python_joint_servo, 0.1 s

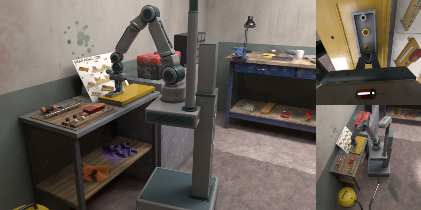R joints 16 20 14 127 -9 35 -74, 447 -28 909, 0 0 -100, 98 -21 0, 17. Torso joints 504. Base. Camera -361 1606 1433, 29 -90 -33, -95 -31 0
arm.servo_j([0.285, 0.344, 0.244, 2.208, -0.150, 0.608, -1.288])
arm.gripper.move(0.017)
torso.move(0.504)
base.move(0.000, 0.000, 0.000)

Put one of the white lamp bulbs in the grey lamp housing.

arm.servo_j([0.296, 0.307, 0.256, 2.196, -0.131, 0.656, -1.305])
